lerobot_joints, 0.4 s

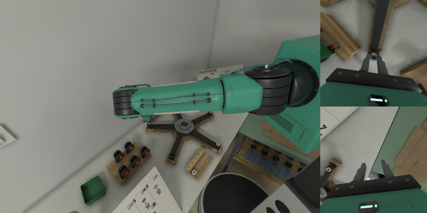R joints 73 47 -107 116 -115 69 102, 453 -207 167, 0 0 -100, -45 -89 1, 47. L joints 71 67 -112 85 85 -38 -91, 555 502 104, 21 -9 -97, -90 38 -23, 23. Torso joints 807. Base. Camera -168 610 852, 74 -19 -65, -30 -95 -5
{"right_j1.pos": 72.8, "right_j2.pos": 47.5, "right_j3.pos": -107.2, "right_j4.pos": 115.5, "right_j5.pos": -114.9, "right_j6.pos": 69.3, "right_j7.pos": 101.5, "right_grip.pos": 43, "left_j1.pos": 71.4, "left_j2.pos": 66.5, "left_j3.pos": -111.7, "left_j4.pos": 85.2, "left_j5.pos": 84.8, "left_j6.pos": -37.6, "left_j7.pos": -91.3, "left_grip.pos": 21, "t1.pos": 806.5, "forward.pos": 0.0, "left.pos": 0.0, "turn_left.pos": 0.0}

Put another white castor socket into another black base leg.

{"right_j1.pos": 72.8, "right_j2.pos": 47.5, "right_j3.pos": -107.2, "right_j4.pos": 115.5, "right_j5.pos": -114.9, "right_j6.pos": 69.3, "right_j7.pos": 101.5, "right_grip.pos": 43, "left_j1.pos": 70.9, "left_j2.pos": 65.0, "left_j3.pos": -111.6, "left_j4.pos": 82.0, "left_j5.pos": 87.3, "left_j6.pos": -36.5, "left_j7.pos": -94.1, "left_grip.pos": 0, "t1.pos": 806.4, "forward.pos": 0.0, "left.pos": 0.0, "turn_left.pos": 0.0}
